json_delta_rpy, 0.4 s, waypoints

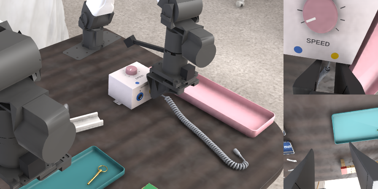R 399 -294 117, -4 3 -100, 6 100 3, 75. L 375 186 29, 0 0 -100, 13 99 0, 28. Camera 838 -577 635, -46 68 -57, 80 59 7

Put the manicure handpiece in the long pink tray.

{"right": {"position": {"x": 0.0, "y": 0.1, "z": 0.0}}, "left": {"position": {"x": 4.3, "y": -1.6, "z": 12.4}, "rotation": {"roll": -0.2, "pitch": -2.6, "yaw": -0.2}}}
